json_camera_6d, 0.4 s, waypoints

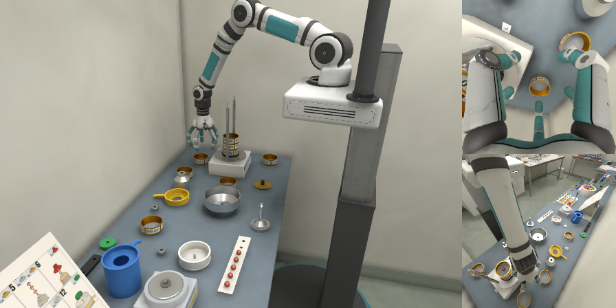R -133 -49 1570, -1 92 40, -74 -27 61, 103, tips 0 -59 147, 56 -18 147, 35 48 147, -35 48 147, -56 -18 147. Base. Camera 749, 1 -91 -41
{"arm": {"position": [-0.133, -0.049, 1.570], "rotation": [-0.669, 0.290, -0.684, -0.743, -0.275, 0.610], "gripper": 0.103, "thumb": [0.000, -0.059, 0.147], "index": [0.056, -0.018, 0.147], "middle": [0.035, 0.048, 0.147], "ring": [-0.035, 0.048, 0.147], "little": [-0.056, -0.018, 0.147]}, "base": [0.000, 0.000, 0.000]}

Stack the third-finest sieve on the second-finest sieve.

{"arm": {"position": [-0.154, -0.056, 1.661], "rotation": [-0.720, 0.276, -0.636, -0.693, -0.299, 0.656], "gripper": 0.103, "thumb": [0.000, -0.059, 0.147], "index": [0.057, -0.019, 0.147], "middle": [0.035, 0.048, 0.147], "ring": [-0.035, 0.048, 0.147], "little": [-0.056, -0.019, 0.147]}, "base": [0.000, 0.000, 0.000]}
